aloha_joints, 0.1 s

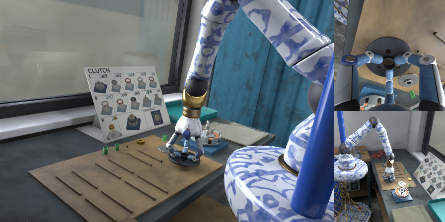R joints -39 44 -22 119 39 24 -44, 428 144 35, 0 1 -100, 86 51 1, 28, tips 0 -24 132, 18 10 132, -18 11 132. Torso joints 528. Base. Camera -345 534 426, 90 -36 -27, -33 -93 13
[-0.689, 0.760, -0.377, 2.077, 0.685, 0.420, -0.767, 0.20, 0.000, -0.024, 0.132, 0.018, 0.010, 0.132, -0.018, 0.011, 0.132, 0.528, 0.000, 0.000, 0.000]

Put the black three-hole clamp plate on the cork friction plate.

[-0.689, 0.699, -0.456, 2.048, 0.607, 0.521, -0.751, 0.09, 0.000, -0.015, 0.127, 0.005, 0.003, 0.123, -0.005, 0.003, 0.123, 0.528, 0.000, 0.000, 0.000]
